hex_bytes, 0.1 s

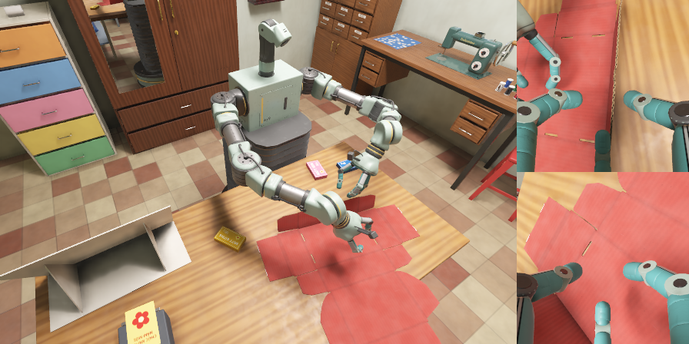R 338 797 484, 60 79 10, -74 60 -30, 50, tips 0 -33 146, 28 17 147, -29 17 147. L 325 744 640, -46 79 -40, -72 -7 69, 50, tips 0 33 146, 29 -16 146, -29 -17 147. Base. Camera 876, 0 71 70, 100 -1 0

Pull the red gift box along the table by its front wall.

77B7F77557B87B6688A458008008008008008008008008007C57E08137DB70194DA43800800800800800800800800800800800800
